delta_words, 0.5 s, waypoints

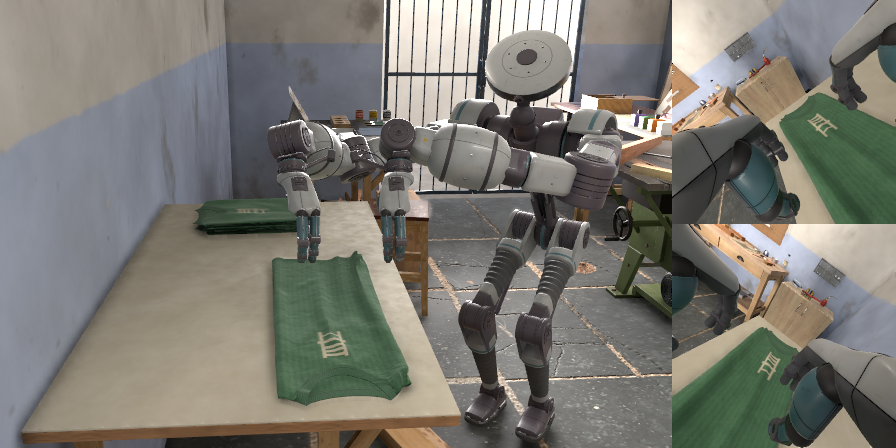R -64 495 1342, 0 100 0, 18 0 -98, 56, tips 22 20 153, 30 96 154, 6 96 154. L 125 498 1357, 1 100 0, -2 0 100, 55, tips 22 -20 153, 29 -96 155, 6 -96 154. Base. Camera 658, 0 31 95, 100 -1 0

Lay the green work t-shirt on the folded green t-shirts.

R left 43 down 98 away 3 ccw 1 open 8t500496500i500504500m500504500 L left 43 down 97 away 5 open 9t500505500i500496500m500496500
